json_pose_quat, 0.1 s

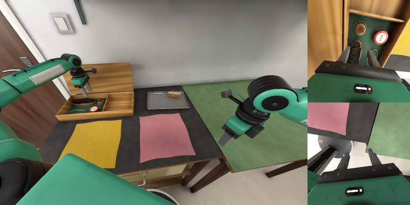R 419 -161 162, -1 0 -100, 75 -66 0, 60. L 506 645 108, 0 0 -100, -90 -44 0, 56. Camera 133 31 524, 70 26 -67, 35 -94 0
{"right": {"position": [0.419, -0.161, 0.162], "rotation": [0.001, -0.910, -0.414, 0.004], "gripper": 0.060}, "left": {"position": [0.506, 0.645, 0.108], "rotation": [0.000, -0.849, 0.529, 0.000], "gripper": 0.056}}

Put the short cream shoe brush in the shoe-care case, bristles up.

{"left": {"position": [0.530, 0.594, 0.106], "rotation": [0.000, -0.844, 0.536, 0.000]}}
